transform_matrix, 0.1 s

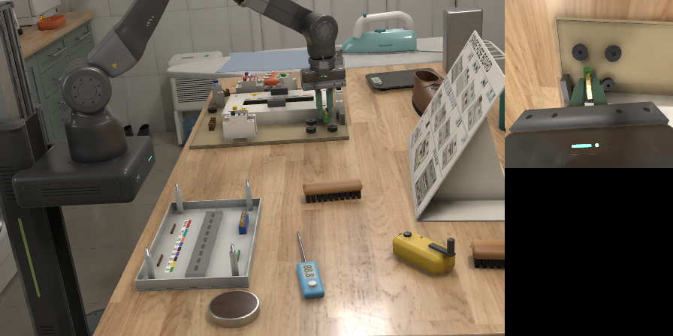R 640 140 903, 0 0 -100, -99 -13 0, 13. Base. Camera 652 -1546 1460, -12 92 -38, 99 9 -10
matrix: 0.134 -0.991 0.004 0.640 -0.991 -0.134 -0.003 0.140 0.003 -0.003 -1.000 0.903; gripper: 0.013
base: 0.000 0.000 0.000

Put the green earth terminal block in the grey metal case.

matrix: 0.134 -0.991 0.004 0.639 -0.991 -0.134 -0.002 0.139 0.003 -0.003 -1.000 0.949; gripper: 0.000
